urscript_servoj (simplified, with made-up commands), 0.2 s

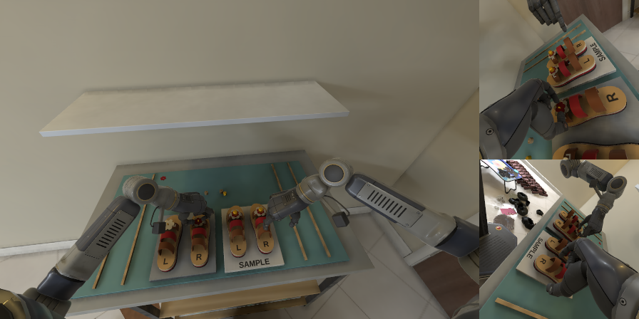R joints 51 71 -90 99 101 -71 -56, 399 -101 139, 0 0 -100, -17 99 0, 43, tips 15 7 125, 15 87 125, 7 43 74, -10 40 66, -22 39 59. L joints 67 43 -81 102 69 -76 -41, 431 161 83, 0 0 -100, -40 91 0, 11, tips 18 -29 107, 18 -64 108, 6 -45 64, -10 -42 58, -22 -41 52. Torso joints 602. Base. Camera 116 4 669, 73 4 -68, 5 -100 0
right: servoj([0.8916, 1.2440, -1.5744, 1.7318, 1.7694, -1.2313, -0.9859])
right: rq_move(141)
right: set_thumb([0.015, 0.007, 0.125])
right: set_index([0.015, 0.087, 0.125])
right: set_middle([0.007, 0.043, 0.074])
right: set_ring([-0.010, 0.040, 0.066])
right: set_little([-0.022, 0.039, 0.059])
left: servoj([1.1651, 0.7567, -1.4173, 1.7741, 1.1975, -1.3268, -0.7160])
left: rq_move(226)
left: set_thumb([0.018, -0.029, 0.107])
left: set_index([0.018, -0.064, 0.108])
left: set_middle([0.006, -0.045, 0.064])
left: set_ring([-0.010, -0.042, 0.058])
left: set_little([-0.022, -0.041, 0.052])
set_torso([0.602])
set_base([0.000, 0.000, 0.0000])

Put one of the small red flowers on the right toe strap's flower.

right: rq_move(142)
right: set_little([-0.021, 0.039, 0.059])
left: servoj([1.1663, 0.7548, -1.4193, 1.7733, 1.1969, -1.3257, -0.7197])
left: rq_move(233)
left: set_thumb([0.018, -0.030, 0.107])
left: set_index([0.018, -0.063, 0.108])
left: set_ring([-0.011, -0.042, 0.058])
left: set_little([-0.021, -0.041, 0.052])
set_base([0.000, 0.000, 0.0002])
